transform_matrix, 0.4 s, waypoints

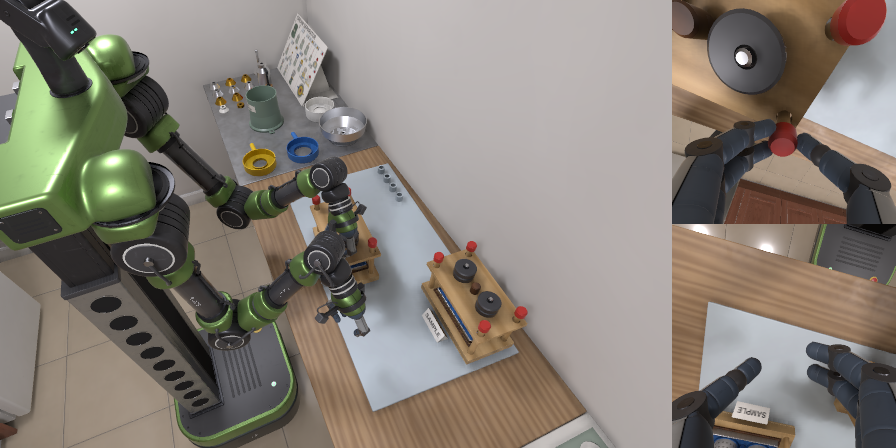R 399 -350 190, 0 0 -100, -32 95 0, 42, tips 0 -30 146, 12 29 146, -12 29 146. L 461 -141 200, -14 -3 -99, 30 -95 -2, 18, tips 0 19 145, 12 -16 146, -12 -17 147. Base. Camera 230 -763 1085, 22 61 -76, 92 -38 -4
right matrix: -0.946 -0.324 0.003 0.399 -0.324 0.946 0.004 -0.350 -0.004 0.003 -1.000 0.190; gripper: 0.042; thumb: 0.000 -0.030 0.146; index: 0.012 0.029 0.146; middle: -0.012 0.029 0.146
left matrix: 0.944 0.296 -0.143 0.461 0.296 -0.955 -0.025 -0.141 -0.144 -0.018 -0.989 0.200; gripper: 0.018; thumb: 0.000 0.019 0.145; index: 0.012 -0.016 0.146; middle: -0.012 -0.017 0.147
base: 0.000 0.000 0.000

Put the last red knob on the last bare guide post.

right matrix: -0.946 -0.324 0.003 0.399 -0.324 0.946 0.004 -0.349 -0.004 0.003 -1.000 0.191
left matrix: 0.945 0.296 -0.138 0.461 0.295 -0.955 -0.028 -0.141 -0.140 -0.014 -0.990 0.201; gripper: 0.022; thumb: 0.000 0.022 0.145; index: 0.012 -0.019 0.146; middle: -0.012 -0.019 0.147
base: 0.000 0.001 0.000
